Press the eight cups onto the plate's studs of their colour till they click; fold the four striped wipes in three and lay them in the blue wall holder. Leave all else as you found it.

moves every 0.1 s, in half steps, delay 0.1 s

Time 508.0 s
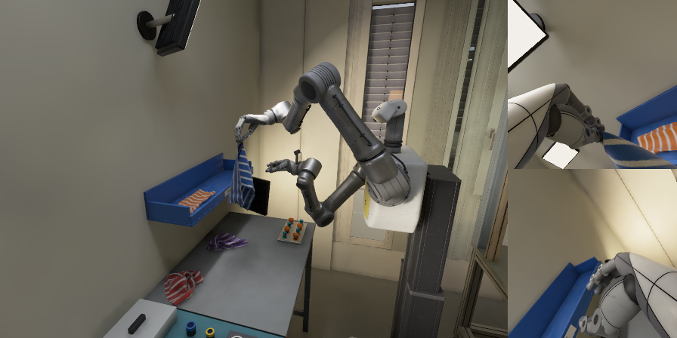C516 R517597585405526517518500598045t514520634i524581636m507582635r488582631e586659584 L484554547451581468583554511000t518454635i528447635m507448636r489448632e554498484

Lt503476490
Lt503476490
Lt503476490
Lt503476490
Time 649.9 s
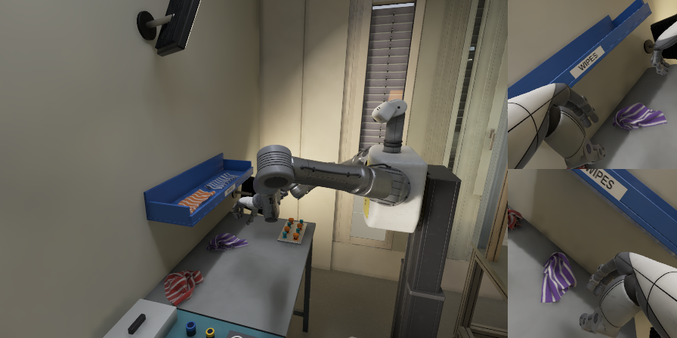C516 R507666608480598504404480519038t514524634i525578635m507578635r489579631e613623658 L488644542477595521569531435036t514476634i525423635m507423635r489423631e516555440

R458544482499528496500
R456546481499530496500
R456546483499530496500
R457544485499532496500
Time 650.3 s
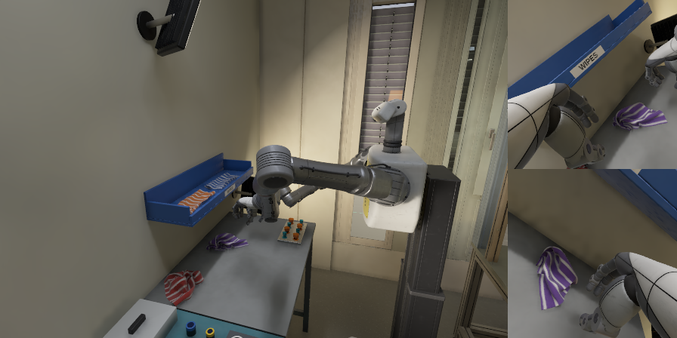C516 R499675605485599505409484537038t514524634i525578635m507578635r489579631e603632648 L488644542477595521569531435036t514476634i525423635m507423635r489423631e516555441

R459544484499532496500e443526437
R456544483499530496500
R457546485499528496500
R459546484499528496500
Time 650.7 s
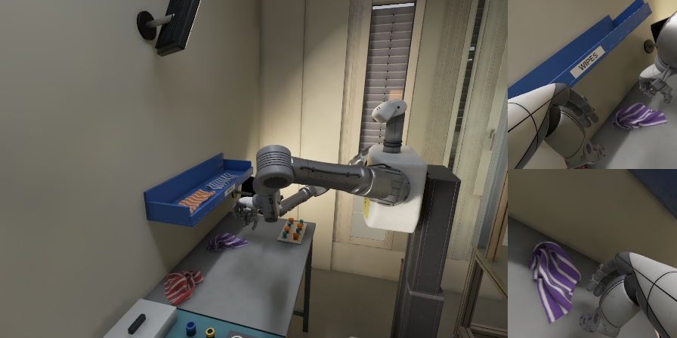C516 R490685602490599506419488557038t514524634i525578635m507578635r489579631e592638635 L488644542477595521569531435036t514476634i525423635m507423635r489423631e516555441

R466544488499522498500
R477542493500514500500
R487538498
R492536501
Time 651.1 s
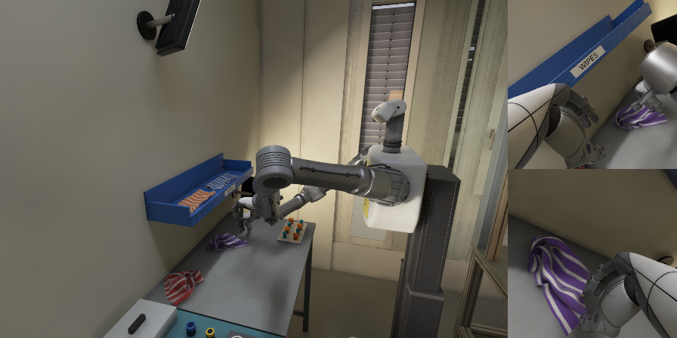C516 R483695600493599507427490567038t514524634i525578635m507578635r489579631e584642623 L488644541477595521569531435036t514476634i525423635m507423635r489423631e516555441

R494534500e490504482
R494530502e491504484
R496524501e491502486
R497518499500500500500e494504487
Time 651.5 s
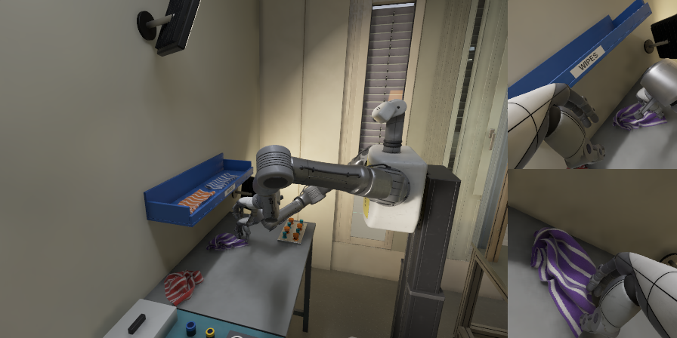C516 R481702600492599507427490567038t514524634i525578635m507578635r489579631e583643620 L488644541477595521569531435036t514476634i525423635m507423635r489423631e516555440

R499508498
hold
R503498501
hold
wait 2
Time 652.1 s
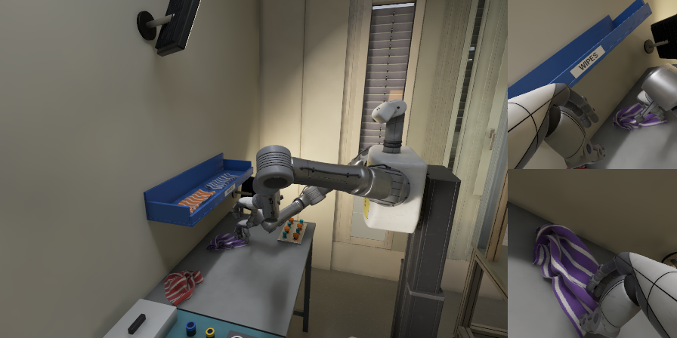C516 R480704599492599507427490567038t514524634i525578635m507578635r489579631e583644618 L488644541477595521569531435036t514476634i525423635m507423635r489423631e516555440

hold
R503498503
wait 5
Rt500503500i500498500m500496500r500497500
Rt501505500i500496500m500495500r500495500
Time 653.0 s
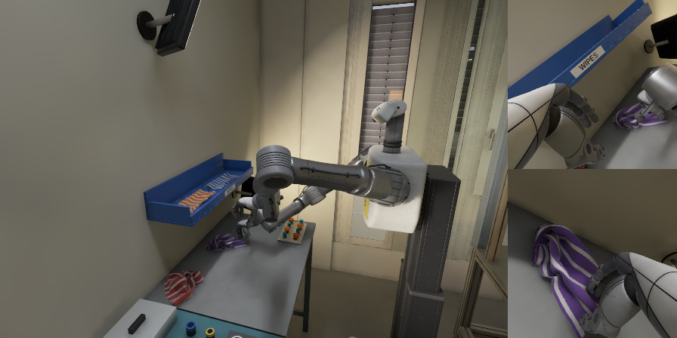C516 R481704600492599507427490567038t514524634i525578635m507578635r489579631e583644619 L488644541477595521569531435036t514476634i525423635m507423635r489423631e516555440

Rm500495500
Rt501504500i500496500m500495500r500495500
Rt500503500i500496500m500495500r500495500
Rt500503500i500496500m500495500r500495500
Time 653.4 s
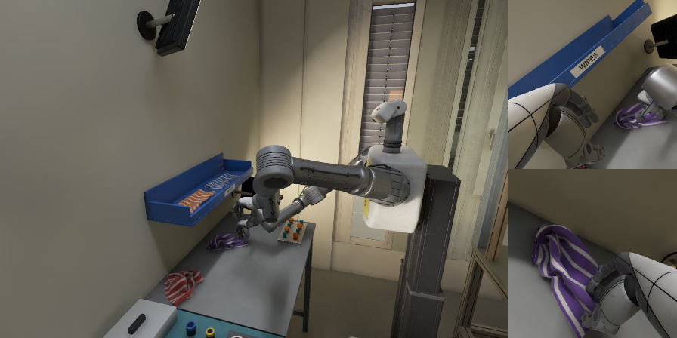C516 R481704600492599507427490567028t515529634i525573635m507572635r489573631e583644619 L488644541477595521569531435036t514476634i525423635m507423635r489423631e516555440

Rt500503500i500496500m500495500r500495500
Rt500503500i500496500m500495500r500495500
Rt500503500i500496500m500495500r500495500
Rt501503500i500496500m500495499r500495500
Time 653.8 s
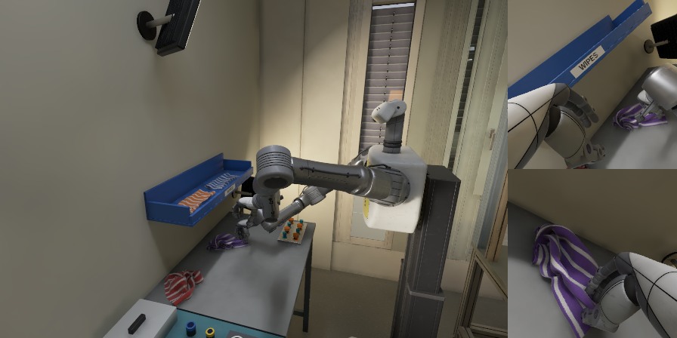C516 R481704600492599507427490567018t516532634i525568635m507566636r489566631e583644619 L488644541477595521569531435036t514476634i525423635m507423635r489423631e516555440

Rt501504500i500496500m500494499r500495500
Ri500496500m500495500r500495500
Rt501504500i500496500m500496500r500495500
Rt501505500i500496500m500495500r500495500
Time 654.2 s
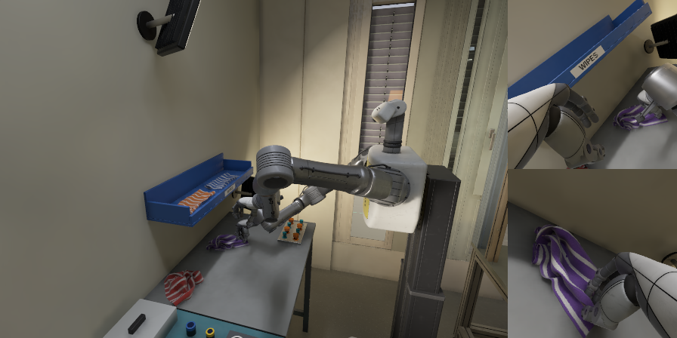C516 R481704600492599507427490567010t516535634i525563635m507560635r489560631e583644619 L488644541477595521569531435036t514476634i525423635m507423635r489423631e516555440

Ri500495500m500493499r500495500
Rt501507500i500495500m500495499r500495500
Rt500501500i500495500m500500499r500496500
Ri500495500
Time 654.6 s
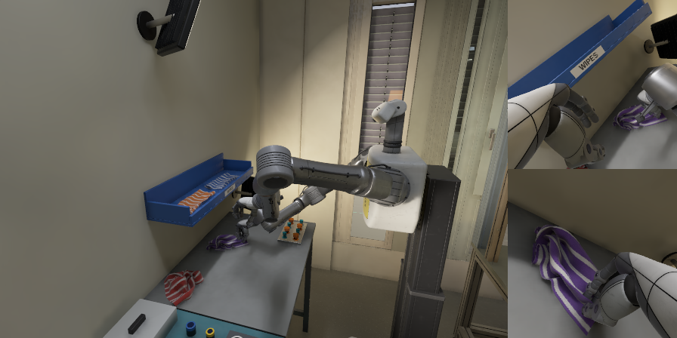C516 R481704600492599507427490567001t517539635i525558636m507555636r489554631e583644619 L488644541477595521569531435036t514476634i525423635m507423635r489423631e516555440

Ri499494499
Rt501510497i498497498m499496499
Rt502519494i498494497m499494498
Rt503526491i497491495m499492497
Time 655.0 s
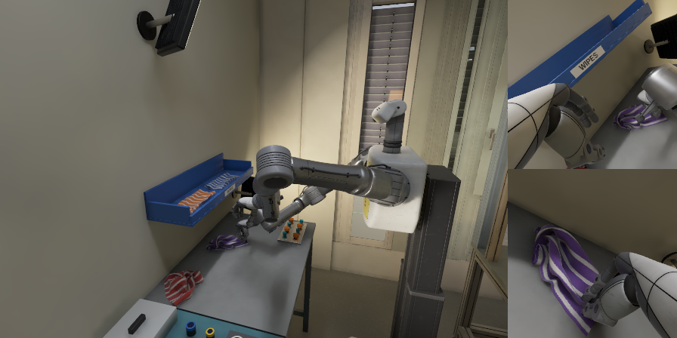C516 R481704600492599507427490567001t516538635i525553635m507557635r489552631e583644619 L488644541477595521569531435036t514476634i525423635m507423635r489423631e516555440

Rt503526491i498490495
Rt503526490i498490495m500493497
Rt503526490i498489495
Rt503526490m500492497
Rt503527490
Rt503527490
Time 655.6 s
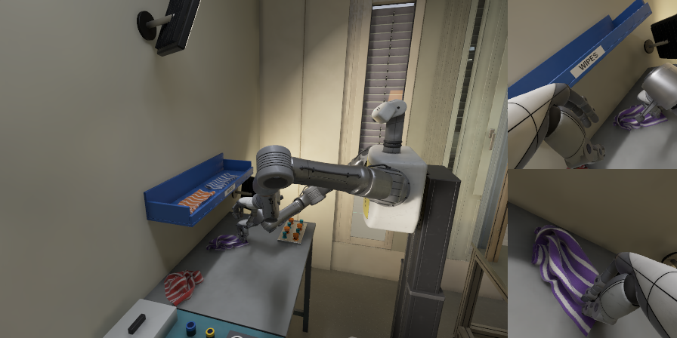C516 R481704600492599507427490567000t517539635i525552635m507554636r489551631e583644619 L488644541477595521569531435036t514476634i525423635m507423635r489423631e516555440

Rt503527490
R504492499t503527490m499492496 L502496499504498499500
R509482497t503527490i497489495 L503494497509498495500
R513466496t503527490 L501492491515498493500
R518452492t503527490 L502492487520498491500
R523442488500498500500t503527490 L501490485523498488500
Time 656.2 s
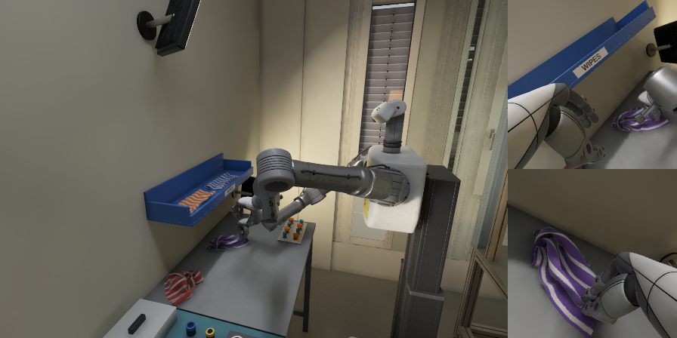C516 R482701599492599507427490568000t517539635i527551635m506554636r489551631e584644620 L488643541480594526571532437036t514476634i525423635m507423635r489423631e517557437

R528436484501494502500t503526490e507484527 L499490485525496487500e511540452
R534430482501490502500t503526490e508482531 L500490487525496487500
R540426480502488499500t503526490e508482531 L501490489525498487500
R541426478502486499500t503526490e508482529 L500490487526498489500
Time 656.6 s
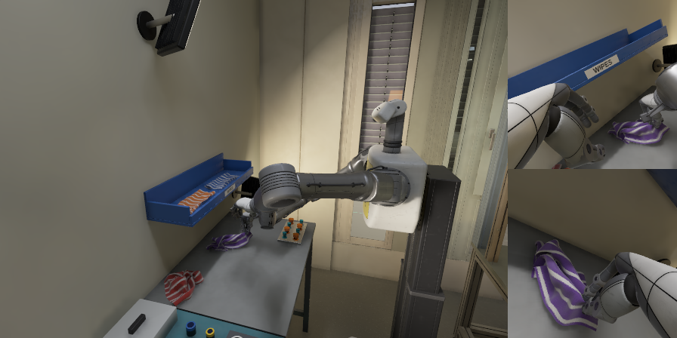C516 R487688596490599507425488565000t517541635i528553635m506554636r489551631e586641626 L488641539487590541575536445036t514476634i525423635m507423635r489423631e519565426

R540426476500486500500t503526490e507480527 L501490485524496490500
R543424477500486500500t503526490e507480527 L502490487525496487500
R543424477500484500500t503526490e504478524 L500492487525496487500
R541424478502484499500t503526490e499476522 L501492489525498487500
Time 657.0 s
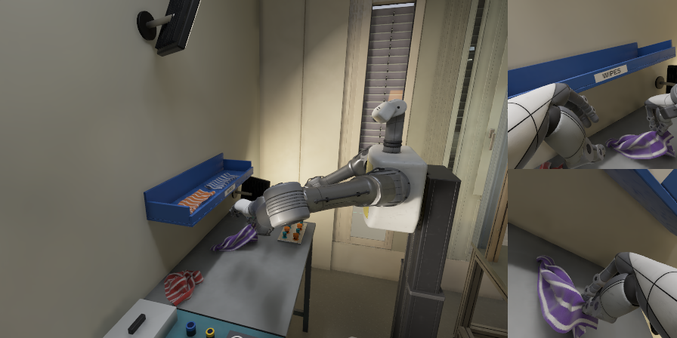C516 R495673592489599507419487557000t517541635i528553635m506554636r489551631e588638632 L488639536493583556580539453036t514476634i525423635m507423635r489423631e523574416

R537422477502484499500t503526490e494474519 L501492489525498487500e525576462
R532418481500486500500t503526490e489470518 L500492487525496487500e530588463
R522414484500486500500t503526490 L502492487526496489500e535594465
R513412489500486500500t503526490 L503490489526496489500e537594471
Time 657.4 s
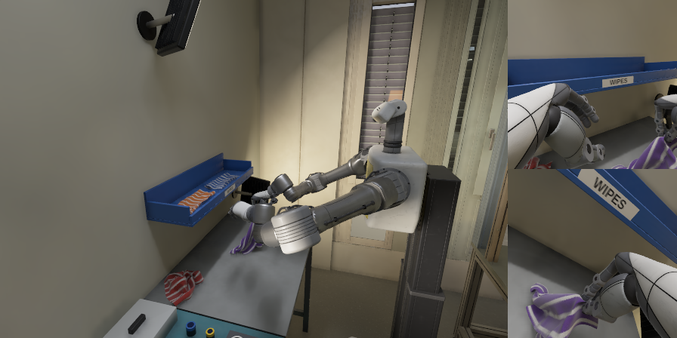C516 R503657587487599506413486547000t517541635i528553635m506554636r489551631e588633637 L487637534499572569584538462036t514476634i525423635m507423635r489423631e529588408

R506410492500486500500t503526490 L503492489525496487500e539598479
R505412496499486498500t503526490 L501492491525496487500e541598484
R503410497499486498500t503526490 L502492493526496489500e542598492
R503410495500488500500t503526490 L505492496526496489500e542598499
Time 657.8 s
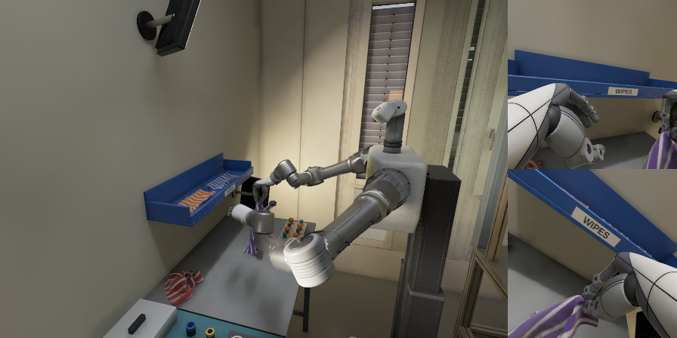C516 R504639585487599505409486538000t517541635i528553635m506555636r489551631e584624640 L487635532502559581588537471036t514476634i525423635m507423635r489423631e537605403

R503410495500488500500t503526490 L506492498526496489500e542598507
R503410495500488500500t503526490 L505492503525496487500e539592515
R503410497500486500500t503526490e480428515 L507490508525496487500e535586522
R503412497500486500500t503526490e485416520 L510490511526496489500e532580527
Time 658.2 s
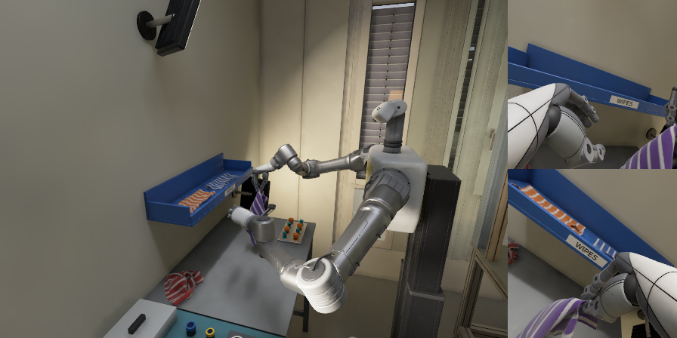C516 R504621584486599504406486530000t517541635i528553635m506555636r489551631e579614641 L488633531505544590592534479036t514476634i525423635m507423635r489423631e545623402

R503410497500486500500t503526490e491404524 L511490513526496489500
R504410494500488500500t503526490m499491496e494410519 L511490513525496487500
R504410494500488500500t503526490i494488495e492426509 L511490513525496487500
R503410497498488501500t503526490e492440503 L510490511526498489500
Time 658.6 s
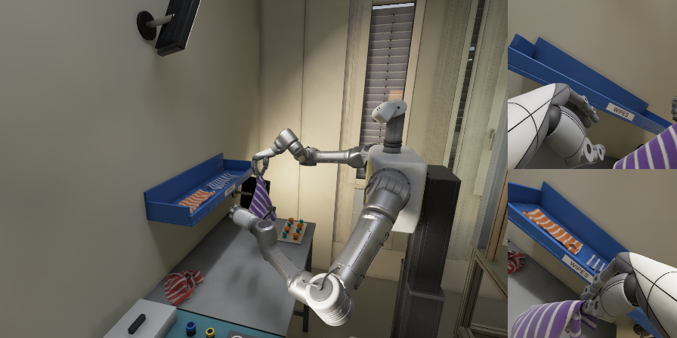C516 R504603583486599503403486521000t517541635i528553635m506555636r489551631e577595645 L489631534505527596595528487036t514476634i525423635m507423635r489423631e552638407

R503410495498486501500t503526490e494438502 L508492512526498489500
R503412495500486500500t503525490e499426504 L508492512525496487500
R503410497500486500500t503525490e503424503 L510490511525496487500
R505410496500488500500t503525490e498432494 L510490511523496488500
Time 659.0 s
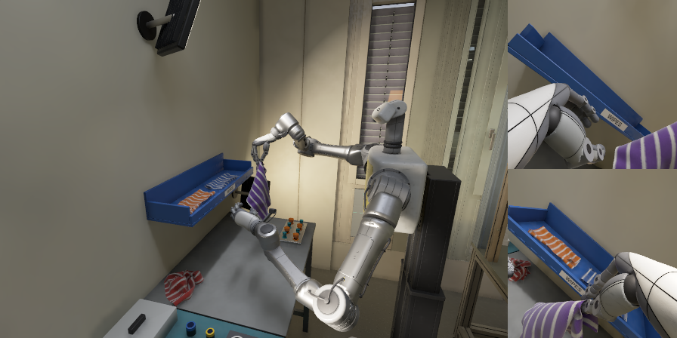C516 R504585582486599502402486511000t517542635i526554636m506554636r489551631e576581646 L490628536505509600597522493036t514476634i525423635m507423635r489423631e559651415

R504412494498488501500t503525490 L510492511523496488500
R502410493498486501500t503525490 L508488512525496487500
R503412495500486500500t503525490 L508492512525496487500
R503410495500488500500t503525490 L510490511523496488500
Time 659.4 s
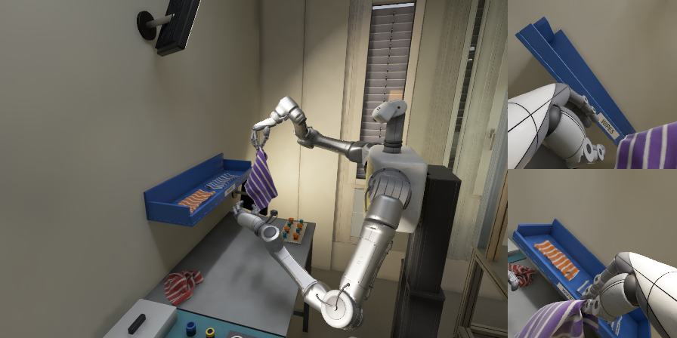C516 R504567580486599500401486502000t517542635i526554636m506554636r489551631e575568644 L492626538502491600599514499036t514476634i525423635m507423635r489423631e568662425

R504412494499488503500t503525490 L510490511523496488500
R504416494499488503500t503525490 L510490511524496490500
R504424494501488502500t503525490 L510492511522496491500
R503438497500490500500t503525490 L508492510516498492500
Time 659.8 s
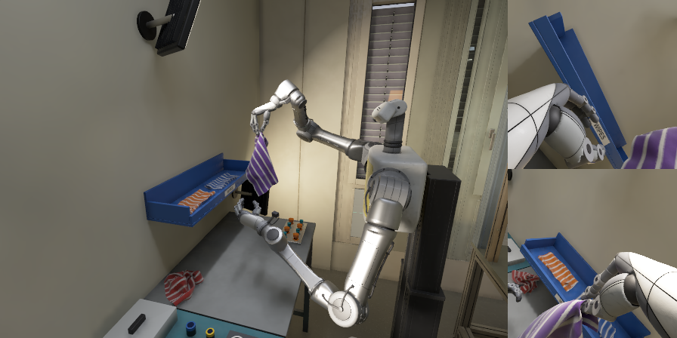C516 R504549579486599499401486493000t517542635i526554636m506554636r489551631e574558641 L493623541498474597600505503036t514476634i525423635m507423635r489423631e577671437

R503454497500494500500t503525490 L506494506513498494500
R501472497t503525490 L503496503509498495500
Rt503525490
R504496499t503525490
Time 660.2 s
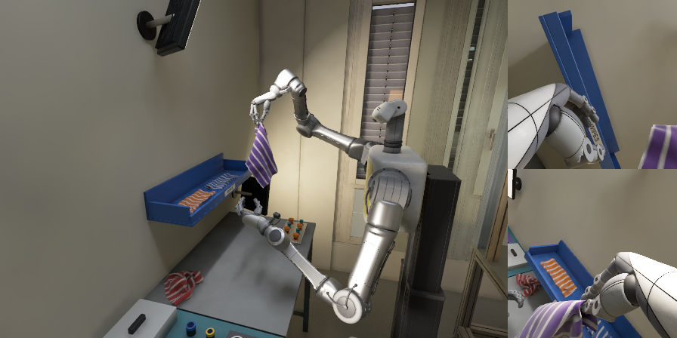C516 R504539579486599498402486488000t517542635i526554636m506554636r489551631e574551638 L493622542495465594600500505036t514476634i525423635m507423635r489423631e582675445

Rt503525490 L504498499
Rt503525490
Rt503525490
Rt503525490
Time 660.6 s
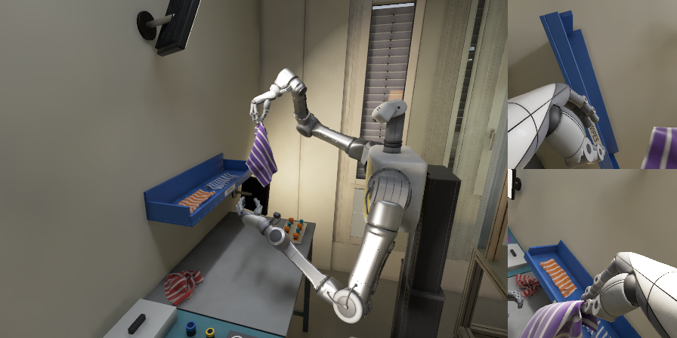C516 R504539579486599498402486488000t517542635i526554636m506554636r489551631e574551638 L494622542495465593600499505036t514476634i525423635m507423635r489423631e582675446

Rt503525490
Rt503525490
Rt503525490
Rt503525490
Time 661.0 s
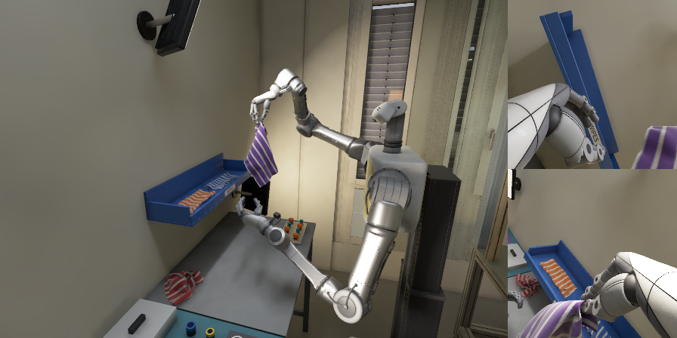C516 R504539579486599498402486489000t517542635i526554636m506554636r489551631e574551638 L494622542495465593600499505036t514476634i525423635m507423635r489423631e582675446

R504498499500498500500t503525490
Rt503525490
Rt503525490
Rt503525490
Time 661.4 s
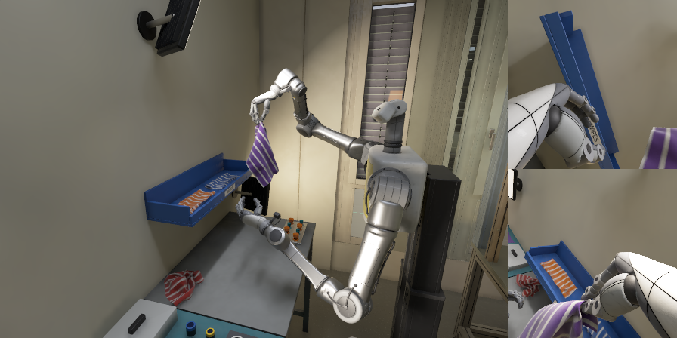C516 R504539579486599498402486488000t517542635i526554636m506554636r489551631e574551638 L494622542495465593600499505036t514476634i525423635m507423635r489423631e582675446

Rt503525490
Rt503525490
Rt503525490
Rt503525490
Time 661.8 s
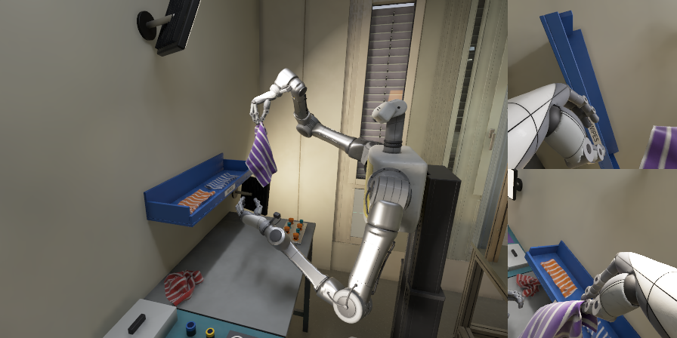C516 R504539579486599498402486488000t517542635i526554636m506554636r489551631e574551638 L494622542495465593600499505036t514476634i525423635m507423635r489423631e582675446

Rt503525490
Rt503525490
Rt503525490
Rt503525490
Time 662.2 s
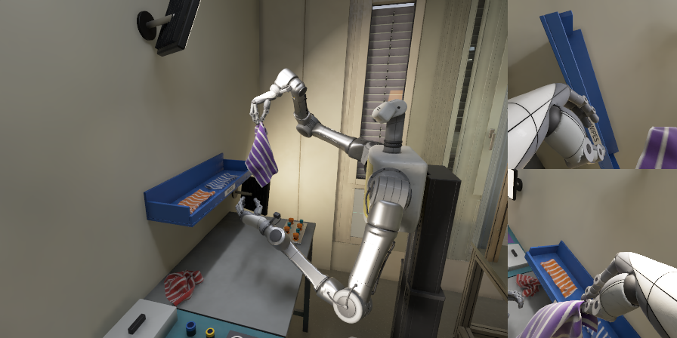C516 R504539579486599498402486488000t517542635i526554636m506554636r489551631e574551638 L494622542495465593600499505036t514476634i525423635m507423635r489423631e582675446

Rt503525490
Rt503525490
Rt503525490
Rt503525490
Rt503525490
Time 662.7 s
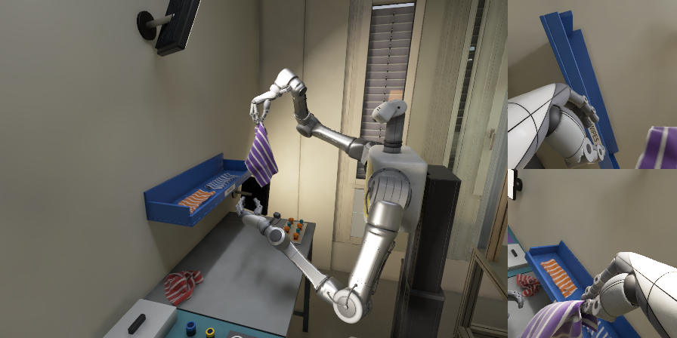C516 R504539579486599498402486488000t517542635i526554636m506554636r489551631e574551638 L494622542495465593600499505036t514476634i525423635m507423635r489423631e582675446

Rt503525490
Rt503525490
Rt503525490
Rt503525490
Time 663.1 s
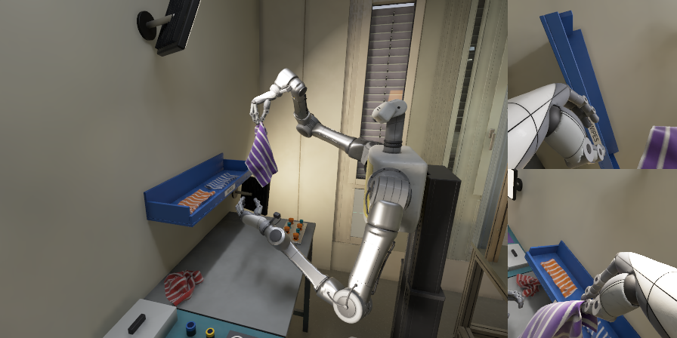C516 R504539579486599498402486488000t517542635i526554636m506554636r489551631e574551638 L494622542495465593600499505036t514476634i525423635m507423635r489423631e582675446

Rt503525490
Rt503525490
Rt503525490
Rt503525490
Rt503525490
Rt503525490
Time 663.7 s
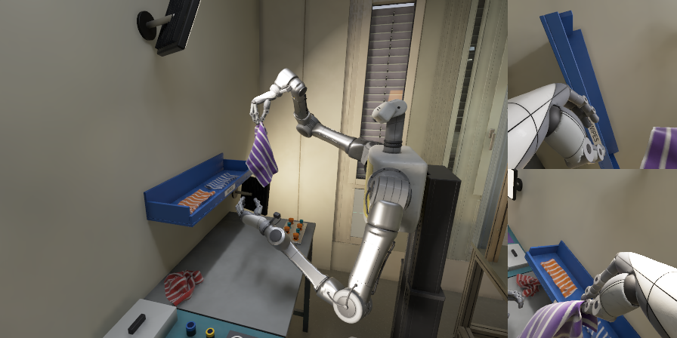C516 R504539579486599498402486488000t517542635i526554636m506554636r489551631e574551638 L494622542495465593600499505036t514476634i525423635m507423635r489423631e582675446

Rt503525490
Rt503525490
Rt503525490
Rt503525490
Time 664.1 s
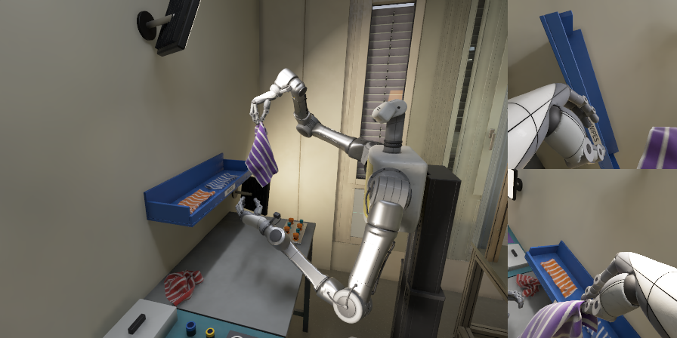C516 R504539579486599498402486488000t517542635i526554636m506554636r489551631e574551638 L494622542495465593600499505036t514476634i525423635m507423635r489423631e582675446

Rt503525490
Rt503525490
Rt503525490
Rt503525490
Rt503525490
R504500499502494499500t503525490 L504494499498502501500
R504502499503484497500t503525490 L502492499496502501500
R504502499504476494500t503525490 L501488497496502501500
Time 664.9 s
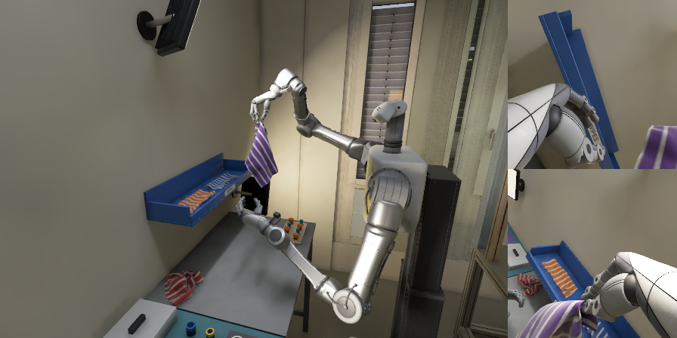C516 R505539579487599499402486485000t517542635i526554636m506554636r489551631e574551638 L494621542496466594600500504036t514476634i525423635m507423635r489423631e582674445

R504502499504470494500t503525490 L499484496496504501500
R504502499504466494500t503525490 L501482496494504500500
R504504499504466494500t503525490 L501482496494504500500
R504502499506466494500t503525490 L501484496494504502500
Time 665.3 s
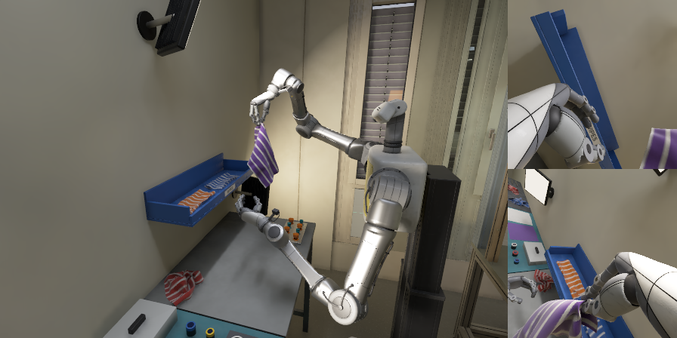C516 R505540579491600500407492463000t517542635i526554636m506554636r489551631e573553638 L493619542498469595600500502036t514476634i525423635m507423635r489423631e576671440

R506502498506466492500t503525490 L499484496494504502500e469480477
R506502498506466492500t503525490 L501482496494504500500e469478477
R504502499504466494500t503525490 L501482497494504500500e469478477
R504502501504466494500t503525490 L501484497492504501500e469476477
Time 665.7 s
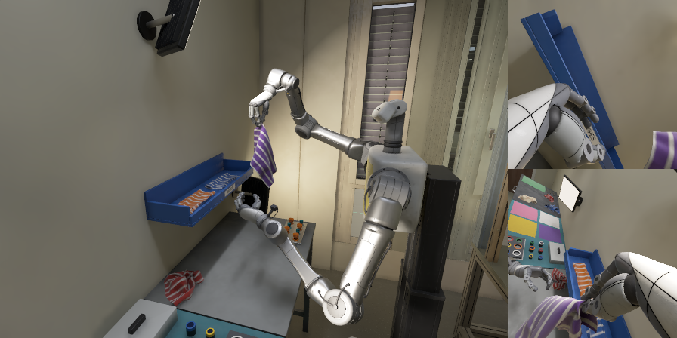C516 R505541579496600502419498442000t517542635i526554636m506554636r489551631e571553636 L493616541501473596600501499036t514476634i525423635m507423635r489423631e571667434

R504504501506466494500t503525490e497486491 L501482497492504503500e468474475
R504504501506468494500t503525490e502476493 L501482497494504502500
R506502500506468494500t503525490 L501482497494504502500
R506502498506466492500t503525490e494482483 L501482497494504500500
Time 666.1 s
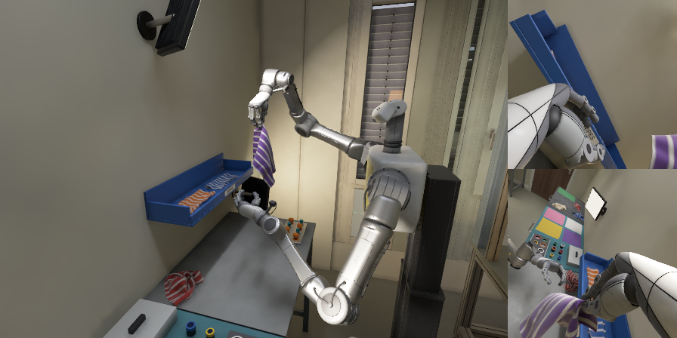C516 R506542579500600506435504424000t517542635i526554636m506554636r489551631e571551634 L493613541504477597600501496036t514476634i525423635m507423635r489423631e565662429

R506504498506466492500t503525490e499476485 L501482497494504500500
R504504499506468494500t503525490e501472485 L499484496494504500500
R506502500504468494500t503525490e499472484 L499482496494506502500
R506502500504466494500t503525490e497472480 L501482497494506502500
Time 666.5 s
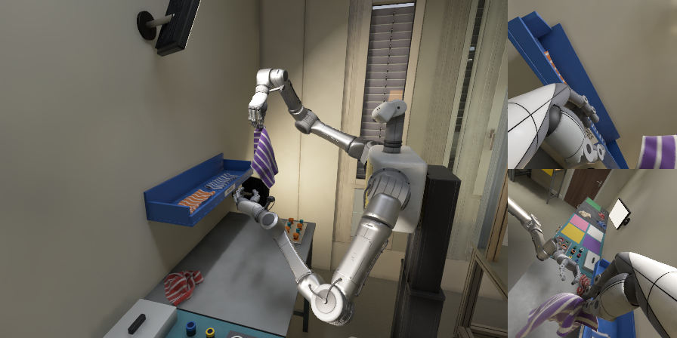C516 R506543579503599511456511411000t517542635i526554636m506554636r489551631e571546632 L492610540507482598600501493036t514476634i525423635m507423635r489423631e559656424

R506502500507466496500t503525490e497472478 L501482497492504503500
R506502498508468499500t503525490e497474478 L501484497492504501500e476470485
R506502498509468503500t503525490e497474480 L501482497494504500500e479472486
R506504500511468503500t503525490e500476481 L501484497494504500500
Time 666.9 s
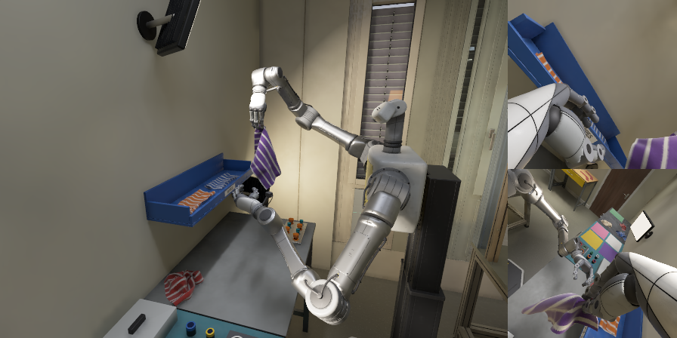C516 R507544579502599516479516404000t517542635i526554636m506554636r489551631e571540628 L492607540511486599599501490036t514476634i525423635m507423635r489423631e554649419

R507504502511466503500t503525490e499476479 L502482499494504502500
R504504501509466503500t503525490e499476479 L501482497494504502500
R506504500509468503500t503525490i496486494e499478479 L501482497494504500500
R506504500509468503500t503525490e499478479 L501482497492504501500
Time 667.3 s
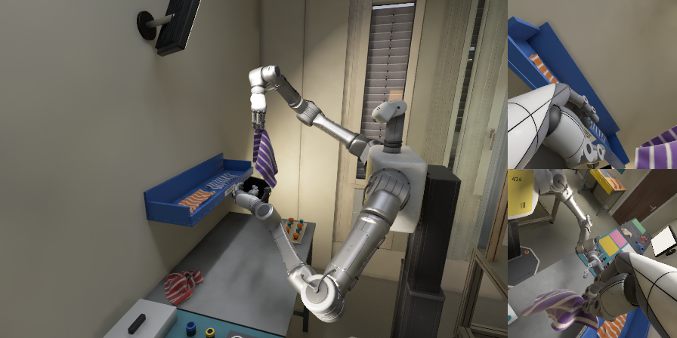C516 R507545579495597523502523403000t517542635i526554636m506554636r489551631e572535625 L492604539513490599599502487036t514476634i525423635m507423635r489423631e550643415

R506502500509468503500t503525490e499478479 L502482499492504501500
R506502500511468503500t503525490e499478479 L500482500494504502500
R507504502511466503500t503525490e499480479 L499484498494504502500
R507504502511466503500t503525490e499482479 L501484497494504502500
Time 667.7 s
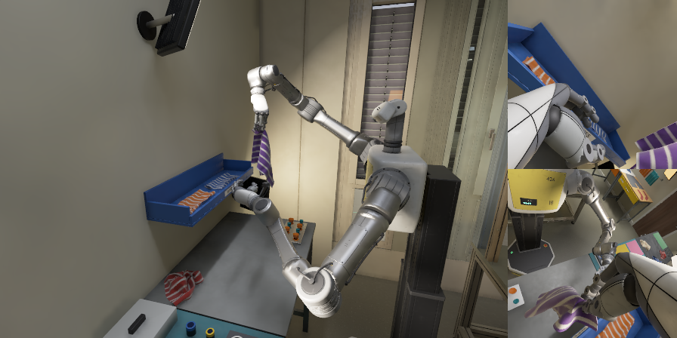C516 R507546579487595528524531408000t517542635i527554636m506554636r489551631e573530622 L491601539516495599599501484036t514476634i525423635m507423635r489423631e545634412

R507504502509468503500t503525490e500484481 L502482499494504500500
R506504500509468503500t503525490 L502482499494504500500
R507504502509468503500t503525490e497490484 L502482499492504501500
R508504504511466501500t503525490e500484481 L502482499492504503500
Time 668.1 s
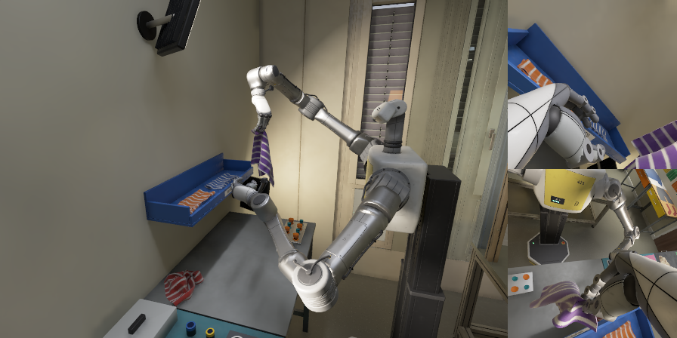C516 R507547579477592531544538419000t517543635i527554636m506554636r489551631e574526619 L491598538519499598598501481036t514476634i525423635m507423635r489423631e542626408

R508502504511468501500t503525490e504480482 L502482499494504502500
R507504502509470501500t503525490e503482482 L502484499494504502500
R507502502507474502500t503525490e506482485 L502486499494504500500
R505502503506482500500t503525490 L502488499
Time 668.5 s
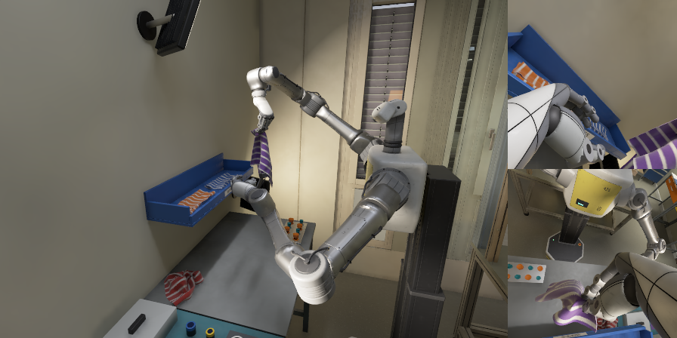C516 R507548579470590531561543433000t517543635i527554636m506554636r489551631e575522617 L491595538522504598598501478036t514476634i525423635m507423635r489423631e539618406

R505500503504488501500t503525490e500490487 L503492501
R503500503503494501500t503525490 L503496501498500501500
Rt503525490
R505498503t503525490
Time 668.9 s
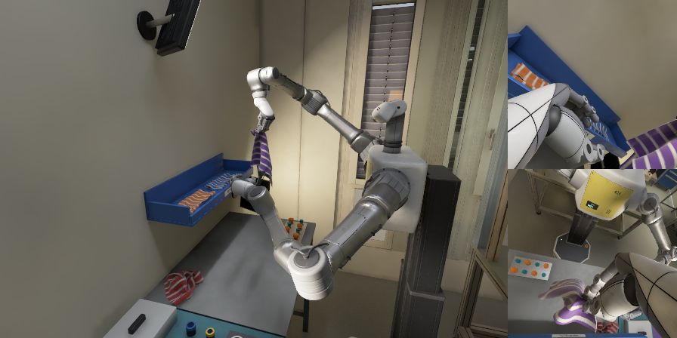C516 R507549580467589531565545439000t517543635i527554636m506554636r489551631e576519615 L491594537522505597597500478036t514476634i525423635m507423635r489423631e538614405

Rt503525490
Rt503525490
Rt503525490
R505498503t503525490 L503498503
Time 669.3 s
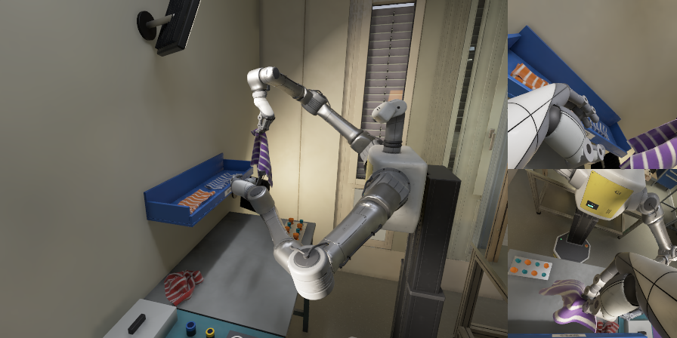C516 R507549580467589531565546439000t517543635i527554636m506554636r489551631e576519615 L491594537522505597597500478036t514476634i525423635m507423635r489423631e538613405

R506500504t503525490
Rt503525490
Rt503525490 L505498503
Rt503525490
